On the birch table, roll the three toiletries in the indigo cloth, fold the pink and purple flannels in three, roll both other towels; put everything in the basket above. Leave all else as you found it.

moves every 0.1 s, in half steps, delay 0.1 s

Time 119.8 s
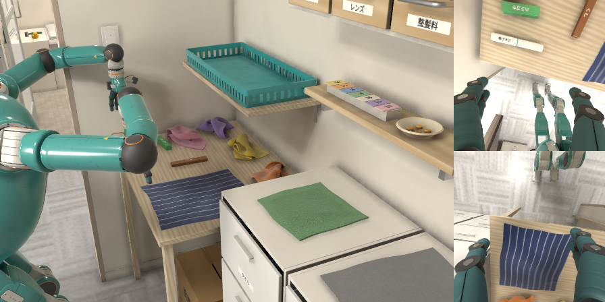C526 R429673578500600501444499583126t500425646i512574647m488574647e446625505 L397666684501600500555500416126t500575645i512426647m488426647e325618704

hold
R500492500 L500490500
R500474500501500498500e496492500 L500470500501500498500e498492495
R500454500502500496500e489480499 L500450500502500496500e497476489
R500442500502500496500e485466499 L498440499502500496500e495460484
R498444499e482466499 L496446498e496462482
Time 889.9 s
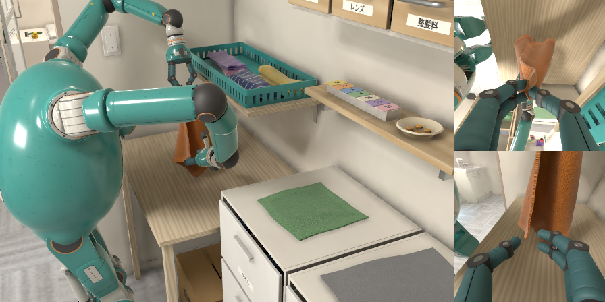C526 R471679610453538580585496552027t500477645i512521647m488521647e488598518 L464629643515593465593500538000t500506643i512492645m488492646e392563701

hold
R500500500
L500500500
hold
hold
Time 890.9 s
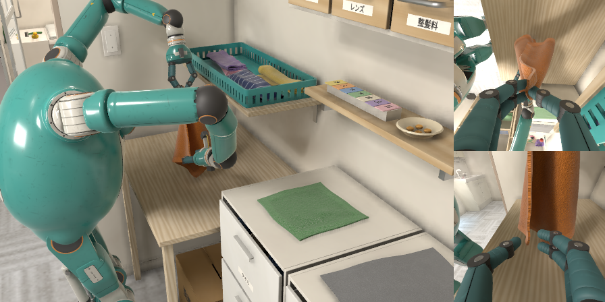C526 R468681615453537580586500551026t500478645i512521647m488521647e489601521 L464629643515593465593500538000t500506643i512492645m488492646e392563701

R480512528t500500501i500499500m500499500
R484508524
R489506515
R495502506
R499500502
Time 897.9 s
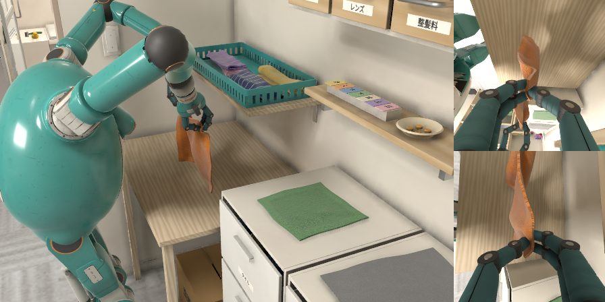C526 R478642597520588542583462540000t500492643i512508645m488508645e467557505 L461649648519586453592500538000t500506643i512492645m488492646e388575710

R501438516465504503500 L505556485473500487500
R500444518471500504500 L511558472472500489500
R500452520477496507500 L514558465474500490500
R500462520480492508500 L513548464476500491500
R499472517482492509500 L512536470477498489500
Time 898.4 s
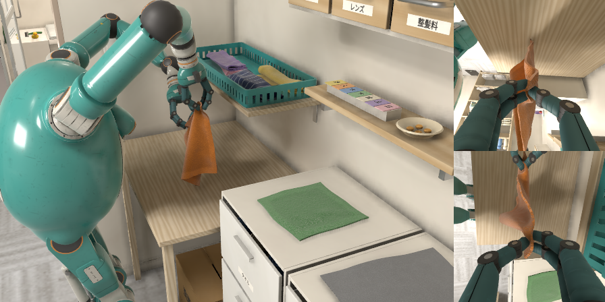C526 R478628602515597518584478550000t500492644i512508645m488508646e465550519 L464664640527570433593500538000t500507643i512492645m488492646e391592715

R500486509488492506500 L506522483486498493500t500493497i500506498m500508497
R501496503494492504500 L500508496495500497500t500502500i500499500m500500499
R501498498496492503500 Lt500507502i500495502m500495501
R503498499499490502500 L500502500t500509502i500493501m500493500
R502498501498490504500 Lt500511502i500491501m500491501
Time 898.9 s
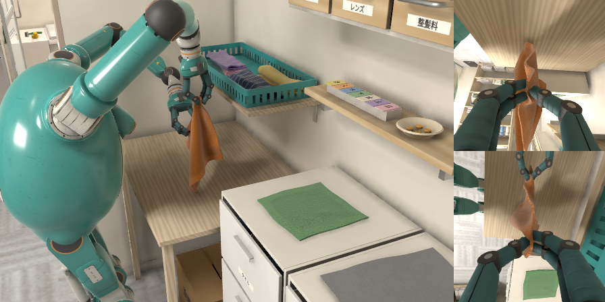C526 R478625603510599513580484558000t500492644i512508645m488508646e466551523 L465667638529564429592500538007t500512645i512488646m488489646e391598716

R502500501498492504500 L499500502498500499500t500506501i500495500m500495500
R502500501496492503500e499498506 L499500502t500506500i500495500m500495500
R500500500496492503500 Li500496500m500496500
R500498500499492502500 Lt500505500i500495500m500495500
R500500500498492504500
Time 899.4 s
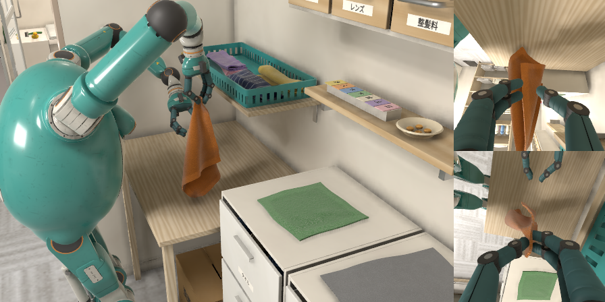C526 R478625603506599511575488565000t500492644i512508645m488508646e467551523 L465667638530563428592500538023t500521645i512480646m488481646e390598716

R500500500499494502500 Lt500502500
hold
L499500502
hold
hold
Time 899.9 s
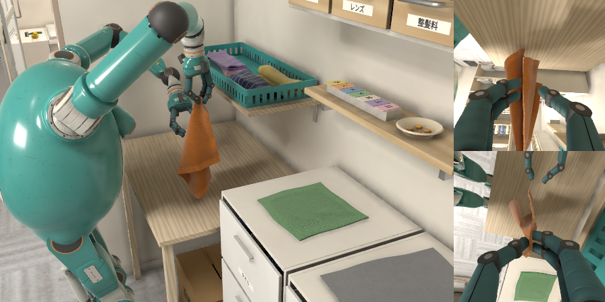C526 R478625603505599511574489567000t500492644i512508645m488508646e468552523 L465667638530563428592500538027t500523645i512478646m488478646e390598716

hold
hold
hold
hold
hold
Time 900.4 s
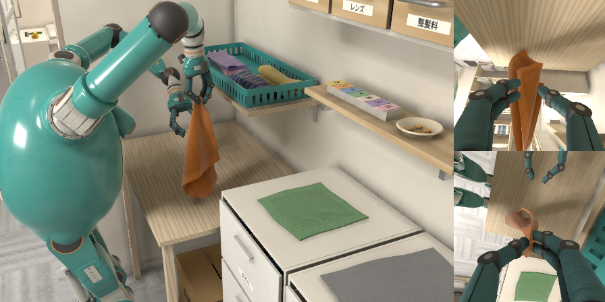C526 R478625603505599511574489567000t500492644i512508645m488508646e468552523 L465667638530563428592500538027t500523645i512478646m488478646e390598716

hold
hold
hold
hold
hold
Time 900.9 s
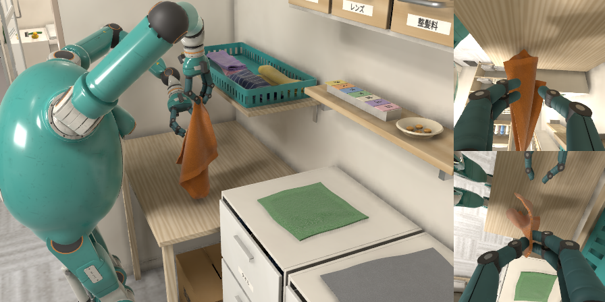C526 R478625603505599511574489567000t500492644i512508645m488508646e468552523 L465667638530563428592500538027t500523645i512478646m488478646e390598716

hold
hold
hold
hold
hold
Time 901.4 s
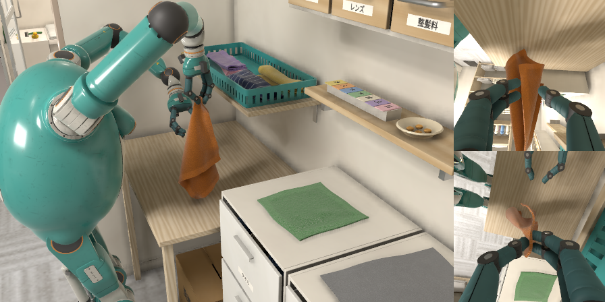C526 R478625603505599511574489567000t500492644i512508645m488508646e468552523 L465667638530563428592500538027t500523645i512478646m488478646e390598716

hold
hold
hold
hold
hold
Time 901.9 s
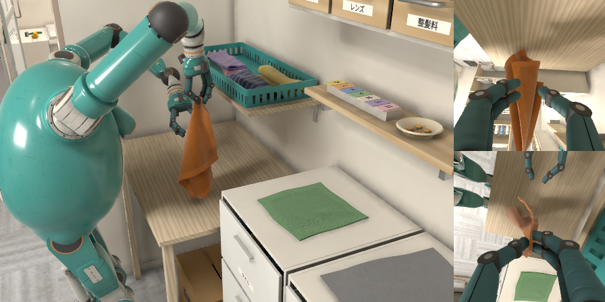C526 R478625603505599511574489567000t500492644i512508645m488508646e468552523 L465667638530563428592500538027t500523645i512478646m488478646e390598716

hold
hold
hold
hold
hold
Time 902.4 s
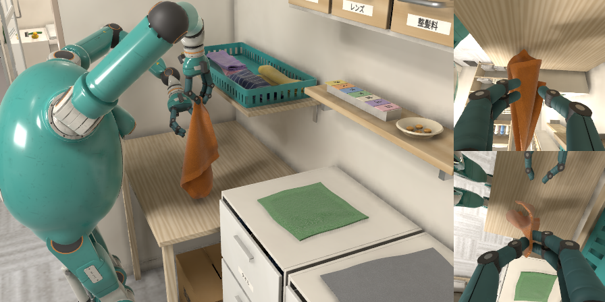C526 R478625603505599511574489567000t500492644i512508645m488508646e468552523 L465667638530563428592500538027t500523645i512478646m488478646e390598716

hold
hold
hold
hold
hold
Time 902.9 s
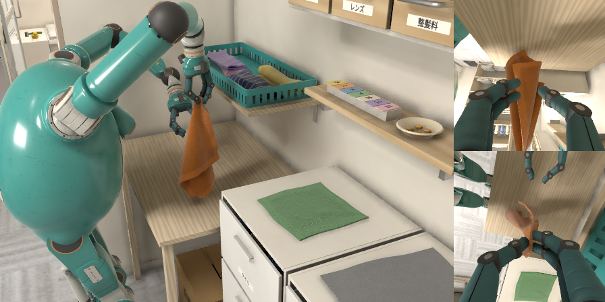C526 R478625603505599511574489567000t500492644i512508645m488508646e468552523 L465667638530563428592500538027t500523645i512478646m488478646e390598716

hold
hold
hold
hold
hold
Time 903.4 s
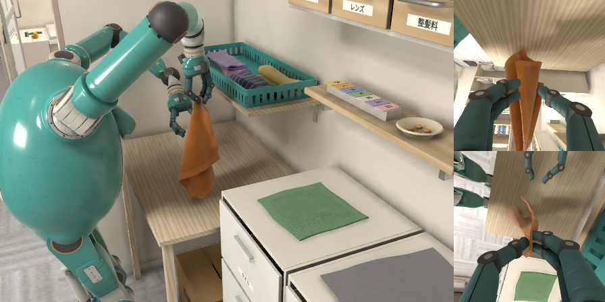C526 R478625603505599511574489567000t500492644i512508645m488508646e468552523 L465667638530563428592500538027t500523645i512478646m488478646e390598716

hold
hold
hold
hold
hold
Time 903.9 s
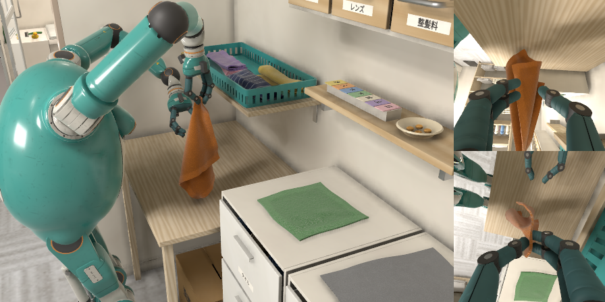C526 R478625603505599511574489567000t500492644i512508645m488508646e468552523 L465667638530563428592500538027t500523645i512478646m488478646e390598716

hold
hold
hold
hold
hold
